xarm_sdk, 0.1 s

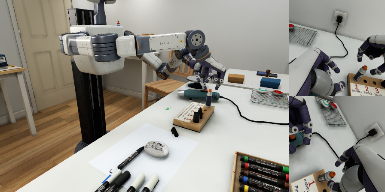R 719 -33 121, 0 0 -100, 77 64 0, 22, tips 15 21 124, 15 73 126, 6 43 74, -10 40 65, -22 40 58. L 660 57 121, 28 -71 -64, -93 -37 0, 11, tips 15 -28 124, 15 -65 125, 6 -44 74, -10 -41 66, -21 -39 60. Base. Camera 881 -791 350, -52 78 -35, 83 55 0
right.set_servo_cartesian([718.9, -33.0, 120.7, 179.9, -0.1, 129.8])
right.set_gripper_position(197)
right.move_thumb(14.8, 21.0, 124.0)
right.move_index(15.1, 73.2, 125.6)
right.move_middle(6.0, 43.3, 74.2)
right.move_ring(-9.7, 40.4, 65.5)
right.move_little(-21.6, 39.8, 58.4)
left.set_servo_cartesian([659.6, 57.1, 120.8, 180.0, -50.1, -68.4])
left.set_gripper_position(100)
left.move_thumb(14.9, -27.9, 124.5)
left.move_index(15.3, -64.8, 125.5)
left.move_middle(6.1, -43.7, 74.3)
left.move_ring(-9.7, -40.6, 66.3)
left.move_little(-21.5, -39.0, 59.7)
base.move(0.0, 0.0, 0.0)

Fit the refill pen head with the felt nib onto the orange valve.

right.set_servo_cartesian([718.8, -54.3, 136.7, 179.9, -0.1, 127.8])
right.set_gripper_position(199)
right.move_thumb(14.8, 20.4, 124.4)
right.move_index(15.0, 73.8, 125.1)
right.move_middle(6.0, 43.5, 74.6)
right.move_ring(-9.8, 40.4, 65.7)
right.move_little(-21.6, 38.8, 59.4)
left.set_servo_cartesian([659.5, 57.1, 120.9, 180.0, -50.1, -68.4])
left.set_gripper_position(104)
left.move_thumb(14.8, -28.2, 124.8)
left.move_index(15.1, -65.4, 125.5)
left.move_middle(6.1, -43.6, 74.3)
left.move_ring(-9.7, -40.6, 66.5)
left.move_little(-21.3, -39.0, 59.9)
base.move(0.0, 0.1, 0.0)
